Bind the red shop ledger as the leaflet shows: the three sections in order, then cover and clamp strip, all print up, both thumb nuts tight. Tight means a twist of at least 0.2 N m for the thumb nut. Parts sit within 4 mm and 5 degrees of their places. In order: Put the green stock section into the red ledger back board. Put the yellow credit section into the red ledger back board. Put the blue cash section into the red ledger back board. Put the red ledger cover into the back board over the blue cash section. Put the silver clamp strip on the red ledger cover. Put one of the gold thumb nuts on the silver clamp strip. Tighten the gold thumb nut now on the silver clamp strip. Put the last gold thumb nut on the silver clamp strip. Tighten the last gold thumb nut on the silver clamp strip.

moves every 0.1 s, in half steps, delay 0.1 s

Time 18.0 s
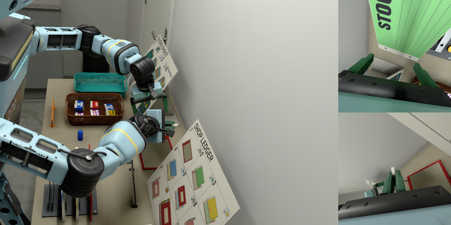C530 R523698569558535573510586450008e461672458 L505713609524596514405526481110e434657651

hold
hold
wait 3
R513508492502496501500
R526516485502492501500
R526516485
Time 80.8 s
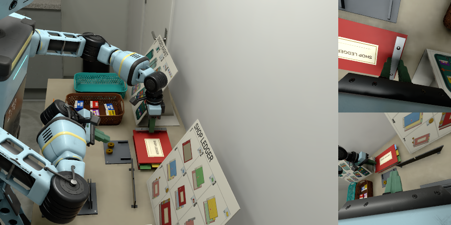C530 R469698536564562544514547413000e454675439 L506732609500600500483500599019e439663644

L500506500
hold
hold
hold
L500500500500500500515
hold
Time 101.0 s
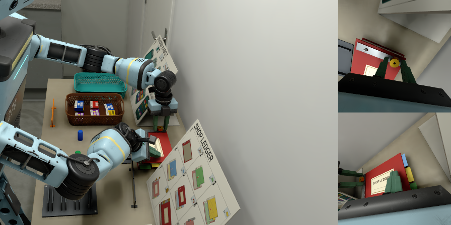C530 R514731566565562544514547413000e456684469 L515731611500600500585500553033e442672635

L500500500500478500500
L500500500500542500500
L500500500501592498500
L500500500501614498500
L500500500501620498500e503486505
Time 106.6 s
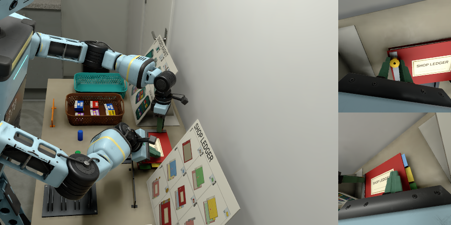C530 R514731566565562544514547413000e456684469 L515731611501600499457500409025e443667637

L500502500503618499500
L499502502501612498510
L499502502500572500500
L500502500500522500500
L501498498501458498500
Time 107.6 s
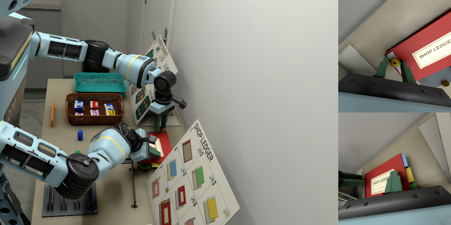C530 R514731566565562543514547413000e456684469 L515732611500600500460500408035e443667637

L500500500499382502500
L500500500499382502500
L501500498500382500500
L500500500500382500500e497506501
L500500500498382499500
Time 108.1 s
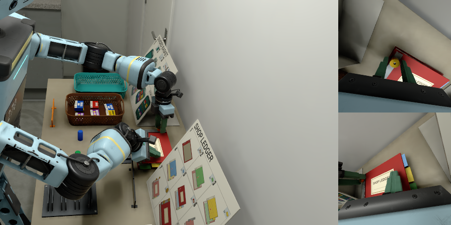C530 R514731566565562544514547413000e456684469 L515732611500600500565500424035e442669636

L500500500498382499500
L500500500499382502500
L501500498499382502500e499506496
L500500500500382500500
L499500502500390500465
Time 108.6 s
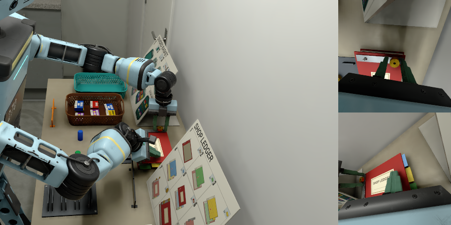C530 R514731566565562544514547413000e456684469 L515732611500600500593500535035e442671635

L500500500500428500500
L500500500500478500500
L500500500500542500500
L500500500500594500500e503486505
L500500500501616498500
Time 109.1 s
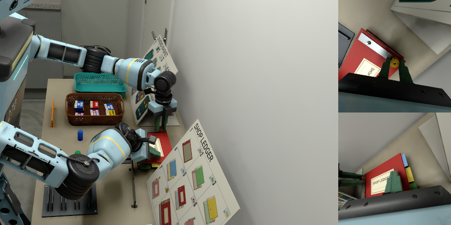C530 R514731566565562544514547413000e456684469 L515732611500600500590500543023e442671635

L500500500501616498500
L500500500501616498500
L500500500501618498500e501488503
L500500500501620498500
L500502500501620498500
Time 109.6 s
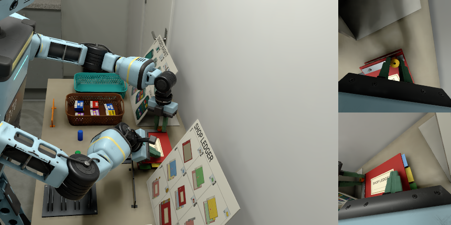C530 R514731566565562544514547413000e456684469 L515732611500600500578500438023e442668636

L500502500501618498500
L500502500501616498500e503490505
L500502500501618498500
L500502500501620498500
L500502500500618500500
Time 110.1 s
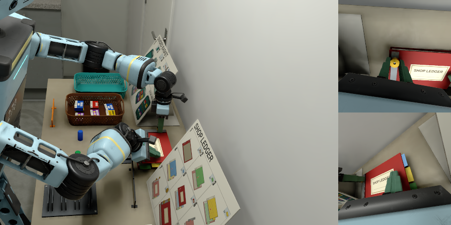C530 R514731566565562544514547413000e456684469 L515732611500600500478500402023e443667637

L500502500500618500500e501490503
L500502500501618498500
L500502500501610498500
L500502500501570498500
hold
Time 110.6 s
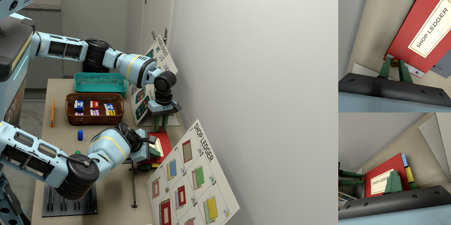C530 R514731566565562544514547413000e456684469 L515732611500600500405500469023e443665637

hold
L500502500500500500500
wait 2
L500502500500502500511
L500502500500496500500
L500500500500454500500
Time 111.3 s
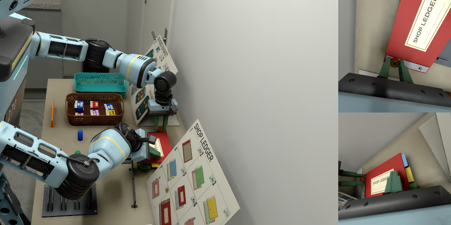C530 R514731566565562544514547413000e456684469 L515732611500600500404500474034e443665637

L500498500500406500500e498500499
L500500500500386500500
L500500500500382500500
L500502500499382502500
L502500501500382500500e500504500
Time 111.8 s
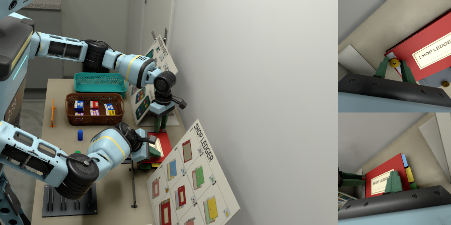C530 R514731566565562544514547413000e456684469 L515732611500600500460500408034e443667636

L500500500500382500500
L500500500499382502500
L500498500497382501500
R500500500 L500500500500382500500e497506501
L500502500500382500500
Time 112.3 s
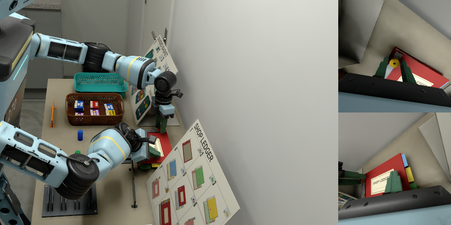C530 R514731566565562544514547413000e456684469 L515732611500600500565500424034e442669636

L500500500500382500500
L500500500500382500500
L501500498500382500500e499506496
L500500500497380501500
L500498500498390499466
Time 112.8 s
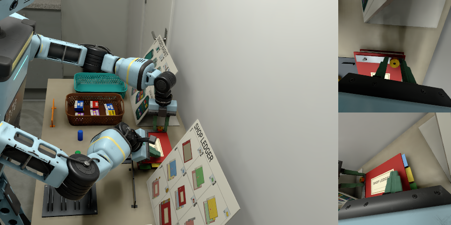C530 R514731566565562544514547413000e456684469 L515732611500600500597500525034e442671635

L498502499500430500500
L500502500500478500500
L500500500500542500500
L500500500500592500500e503486503
L500500500500614500500
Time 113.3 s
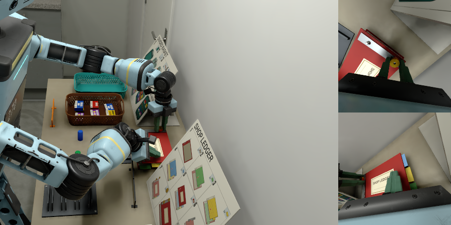C530 R514731566565562544514547413000e456684469 L515732611500600500591500543025e442671635

L500500500501618498500
L500500500501618498500
L500500500501618498500e503488503
L500500500501620498500
L500500500501618498500
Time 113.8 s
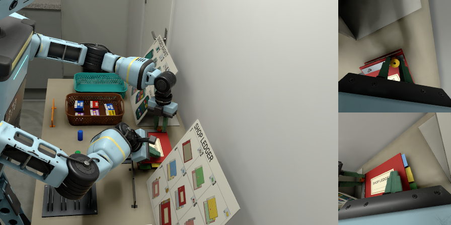C530 R514731566565562544514547413000e456684469 L515732611500600500571500429025e442669636

L500500500501618498500
L500500500501618498500e503488505
L500500500501618498500
L500500500501618498500
L500502500500620500500
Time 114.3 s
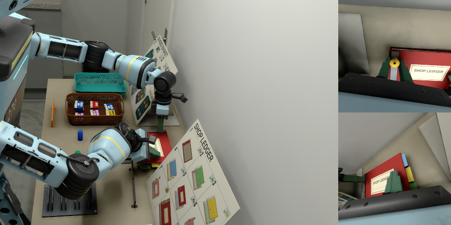C530 R514731566565562544514547413000e456684469 L515732611500600500479500402025e443667637

L500502500500620500500
L500502500501618498500e504488501
L500502500501608498510
L500500500501572498509
L500500500500522500500
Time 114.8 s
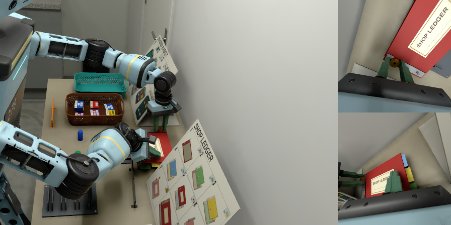C530 R514731566565562544514547413000e456684469 L515732611500600500405500469035e443665637

L502498501500458500500
L500500500500408500500
L500500500500386500500
L500500500499382502500e500504500
L500500500499382502500
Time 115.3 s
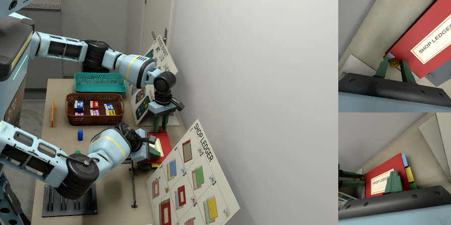C530 R514731566565562544514547413000e456684469 L515732611500600500440500420034e443666637

L500500500500382500500
L500500500500382500500
L500500500499382502500e501504498
L500500500499382502500
L502500501500390500466
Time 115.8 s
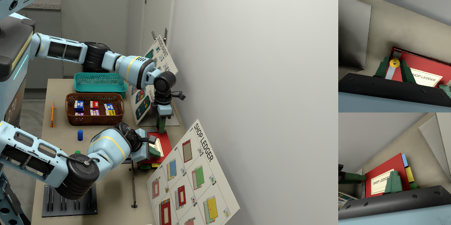C530 R514731566565562544514547413000e456684469 L515732611500600500546500411034e443668636

L500500500500430500500
L498500499500480500500
L500500500500542500500
L500500500500592500500e502488501
L500500500501614498500
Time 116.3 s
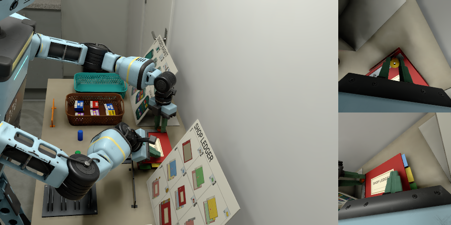C530 R514731566565562544514547413000e456684469 L515732611500600500562500421023e443668636

L500500500501616498500
L500500500500616500500
L500500500500618500500e503488503
L500500500501620498500
L500500500501620498500
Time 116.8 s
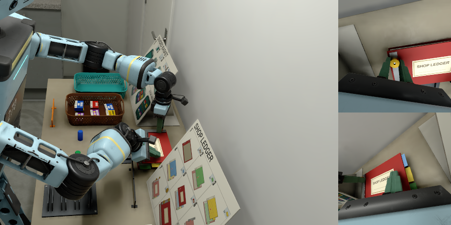C530 R514731566565562544514547413000e456684469 L515732611500600500458500409023e443666637

L500500500501618498500
L500500500501610498500
L500500500501570498500
L499500502500528500500
hold
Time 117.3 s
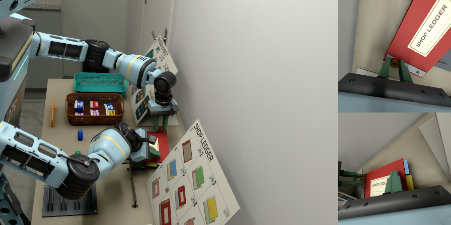C530 R514731566565562544514547413000e456684469 L515732611500600500404500471024e443666637

hold
L500500500500506500510
L500500500500500500500
L500500500502456501500e500494500
L500500500502410501500
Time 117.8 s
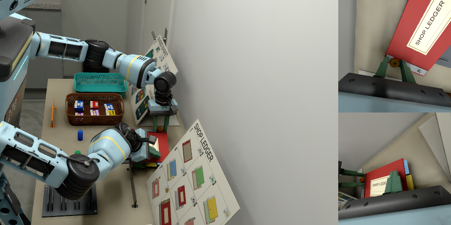C530 R514731566565562544514547413000e456684469 L515732611500600500405500468034e443665637

L500498500500388500500
L498500499497382501500
L500500500497382501500e499504497
L500500500500382500500
L500500500500384500500
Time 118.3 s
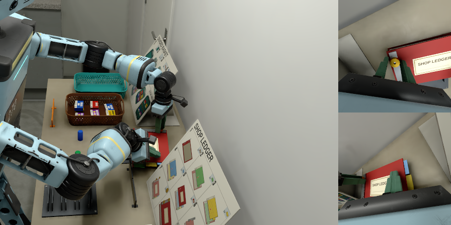C530 R514730566565562544514547413000e456684469 L515732611501600500492500400034e443667637

L498502499499382502500
L500500500499382502500e501504498
L503500499500390500466
L502500501500428500500
L500500500500478500500
